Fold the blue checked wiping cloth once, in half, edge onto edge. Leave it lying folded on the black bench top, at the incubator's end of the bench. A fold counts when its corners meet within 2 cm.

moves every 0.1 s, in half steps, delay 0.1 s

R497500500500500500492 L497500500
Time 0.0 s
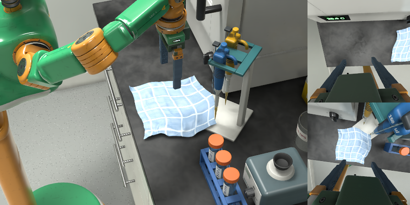C547 R503713471500600499530500405080e464665440 L483717555499600499531500405080e436667573

R497506498
R499518492501502498467
R503538480501506496500
R510560467503508492475e501538456
R510578460503508492500e503558447
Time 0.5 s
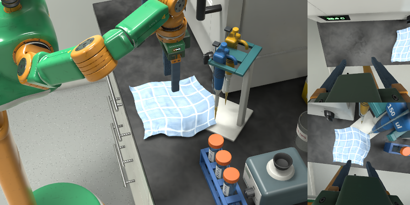C547 R504719468501600500528500404037e464667437 L483717555499600499531500405080e436667572

R511590456502508491497e500568447
R510592460500508493500e497564458
R507586468501504496500e498552470 L496500502
R503568480e501540483
R501546488
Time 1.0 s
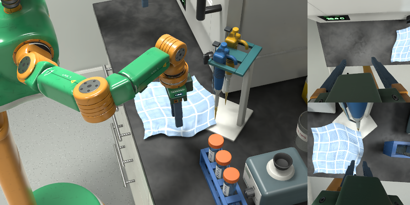C547 R507742458506600502523501403025e463683425 L483717555499600499531500405080e436667572

R499524494
hold
R497500500
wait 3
R496498502
hold
R496498502
R496498502
hold
hold
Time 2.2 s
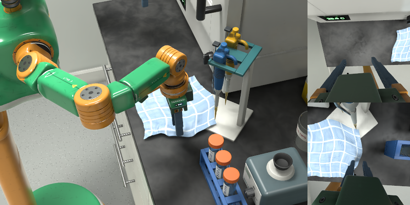C547 R507747457507600502523500403025e463686423 L483717555499600499531500405080e436667572

R496502502
R498512503
R499522504
R502528504
R502528504
R500522503
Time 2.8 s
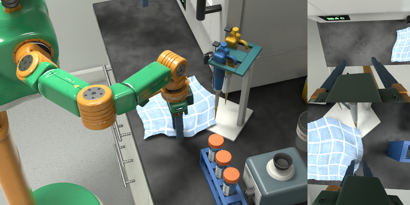C547 R507752457507600502523500403025e464687423 L483717555499600499531500405080e436667572

R496516502
R496510502
hold
R497504500
hold
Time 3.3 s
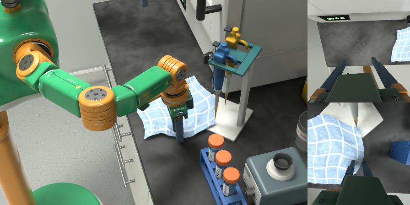C547 R507755458507600502523500403024e465688424 L483717555499600499531500405080e436667573

hold
R497502500
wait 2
R497502500500502500490
R498502503500502500490
R497502508
